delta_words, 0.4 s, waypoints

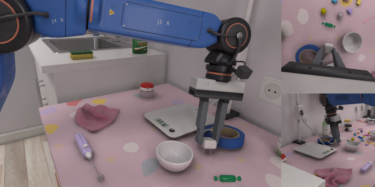R 191 324 473, -8 98 -19, -99 -10 -10, 35. Camera 365, 1 38 93, 100 -2 0

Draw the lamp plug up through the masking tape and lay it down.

R right 4 down 2 away 6 tipaway 7 cw 17 tipleft 1 close 10
